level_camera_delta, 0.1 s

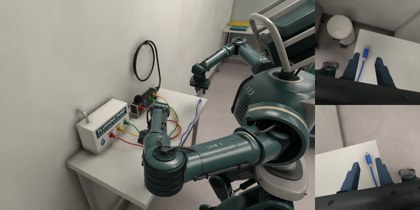R 266 569 1022, 24 87 44, 87 1 -49, 34. L -38 567 459, -21 88 -44, -89 2 46, 34. Base. Camera 1508, -1 55 84, 100 1 0

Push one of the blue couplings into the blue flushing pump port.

R501505502500499500500 L499505498500500500500
